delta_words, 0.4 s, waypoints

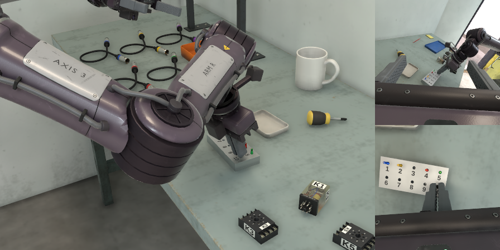R 74 573 831, 25 95 20, 64 0 -77, 3. L -84 357 1103, 76 7 -65, -59 -34 -73, 110. Camera 1395, -3 52 85, 100 6 0

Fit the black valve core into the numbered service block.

R down 3 tipaway 0 open 15 L right 0 tipaway 0
